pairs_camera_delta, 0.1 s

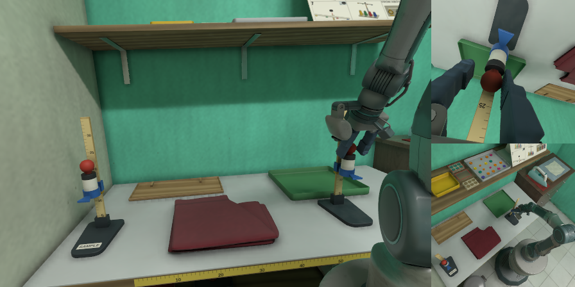R 395 27 692, -3 74 67, -99 6 -12, 54. Base. Camera 1196, -4 -98 -21

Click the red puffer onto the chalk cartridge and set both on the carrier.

position x=-3 y=-2 z=-3 grip=+16
